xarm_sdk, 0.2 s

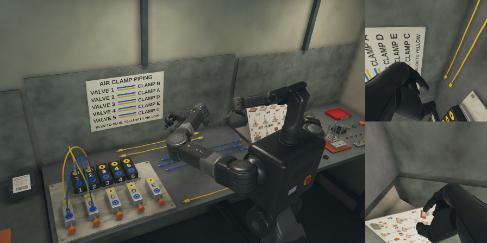R 514 -367 204, -14 -73 -67, 98 -19 0, 13, tips 15 28 124, 15 67 125, 6 44 74, -10 40 66, -21 39 60. L 619 106 204, 15 73 -67, -98 21 1, 12, tips 15 -27 124, 15 -66 126, 7 -43 74, -10 -40 66, -22 -39 59. Base. Camera -501 959 1110, 65 -56 -52, -62 -78 5
right.set_servo_cartesian([514.1, -366.6, 204.0, -179.6, 48.2, 79.4])
right.set_gripper_position(113)
right.move_thumb(15.5, 27.6, 124.2)
right.move_index(15.0, 66.9, 125.4)
right.move_middle(6.4, 43.9, 74.1)
right.move_ring(-9.8, 39.9, 66.1)
right.move_little(-21.2, 38.5, 59.5)
left.set_servo_cartesian([618.6, 106.5, 203.7, 179.5, 48.2, -102.3])
left.set_gripper_position(109)
left.move_thumb(15.0, -27.4, 124.5)
left.move_index(15.0, -66.3, 125.5)
left.move_middle(6.6, -43.2, 74.0)
left.move_ring(-10.0, -39.9, 65.8)
left.move_little(-21.6, -39.3, 59.3)
base.move(0.0, 0.0, 0.0)

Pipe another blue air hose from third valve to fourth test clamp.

right.set_servo_cartesian([514.1, -366.4, 152.4, -180.0, 52.2, 78.3])
right.set_gripper_position(112)
right.move_thumb(16.1, 27.6, 124.2)
right.move_index(15.3, 67.4, 125.1)
right.move_middle(6.3, 44.0, 74.3)
right.move_ring(-9.8, 39.8, 66.1)
right.move_little(-20.9, 38.6, 59.6)
left.set_servo_cartesian([618.8, 106.6, 152.6, 179.9, 51.9, -102.6])
left.set_gripper_position(107)
left.move_thumb(15.3, -28.3, 123.8)
left.move_index(14.8, -66.0, 125.5)
left.move_middle(6.6, -43.3, 74.2)
left.move_ring(-10.1, -40.1, 65.1)
left.move_little(-20.6, -38.9, 59.3)
base.move(0.0, 0.1, 0.0)
